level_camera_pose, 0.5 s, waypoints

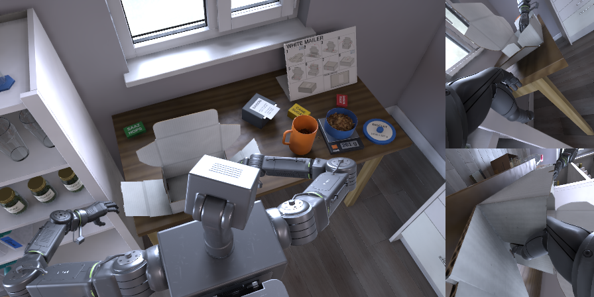R -20 1237 737, -11 84 54, -97 4 -25, 0, tips 12 32 104, 18 41 105, 3 42 104, -11 41 102, -24 41 92. L -475 1240 554, 20 96 17, -72 27 -64, 55, tips 12 -5 104, 17 -73 105, 4 -73 105, -10 -74 102, -23 -75 91. Base. Camera 1261, -3 82 57, 100 3 0
R495809434489584554403504475000t500500500i500500500m500500500r500500500l500500500 L381810388520596517428527436055t500500500i500500500m500500500r500500500l500500500 B500500500

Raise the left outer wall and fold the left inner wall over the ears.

R495810434490584553403504475000t509530484i497480490m500496498r501497499l499497499 L390810391520596517428526436056i500501500
